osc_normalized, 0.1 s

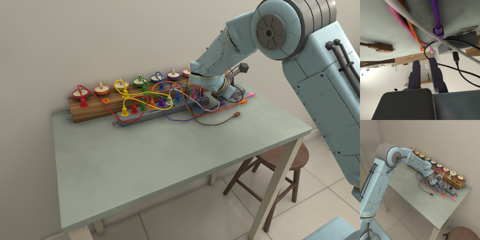R 615 -81 837, 2 -77 -64, 100 2 1, 18. Base. Camera 91 419 1244, 71 -38 -60, -45 -89 2

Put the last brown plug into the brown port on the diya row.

[-0.046, 0.037, 0.002, 0.007, 0.007, 0.042, 0.50, 0.000, 0.000, 0.000]
